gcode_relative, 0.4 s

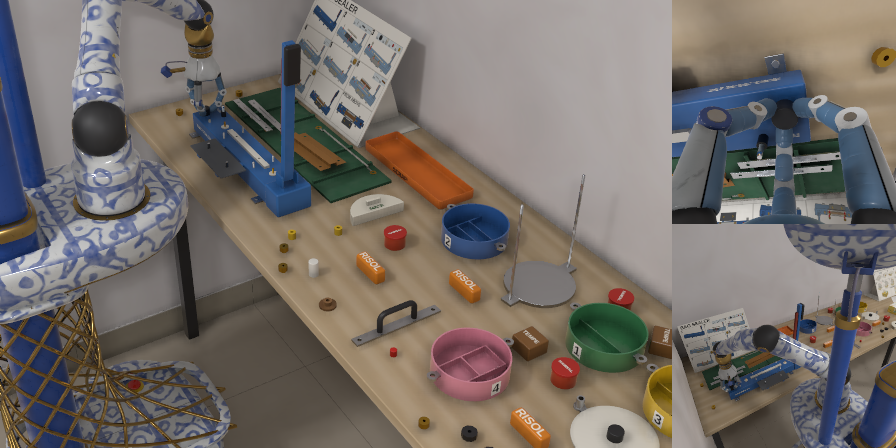R 431 355 68, -3 -1 -100, 65 76 -3, 20, tips 0 -17 146, 16 9 146, -16 10 146. Base. Camera -402 -1683 1245, 42 70 -58, 86 -52 0

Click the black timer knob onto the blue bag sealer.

G91 G1 X-0.3 Y0.3 Z-8.3 A0.0 B0.0 C0.0 S3.7
